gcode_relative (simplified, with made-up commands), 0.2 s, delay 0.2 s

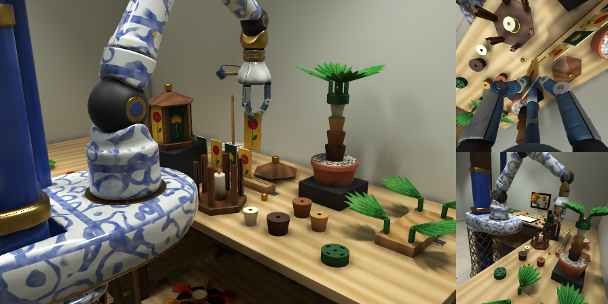R 511 87 1001, 0 2 -100, 95 32 1, 0, tips 0 -10 147, 6 4 146, -5 4 146. Base. Camera -324 -737 1247, 64 71 -29, 74 -67 -2

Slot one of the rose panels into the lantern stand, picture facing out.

G91 G1 X-42.9 Y-9.6 Z5.3 A0.5 B1.1 C13.2 S8.7
